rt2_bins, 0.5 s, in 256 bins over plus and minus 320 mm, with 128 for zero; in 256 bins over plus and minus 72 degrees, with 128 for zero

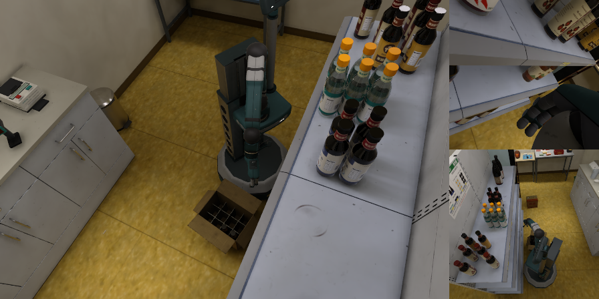R 404 -272 879, -10 -6 -99, 86 -51 -5, 43, tips 15 18 124, 21 76 125, 4 76 125. Base. Camera 900 -599 2104, -49 21 -85, 53 84 -10

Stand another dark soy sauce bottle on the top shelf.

0 123 106 68 121 133 131 140 128 128 128 128 128 128 128 128 128 128 128 128
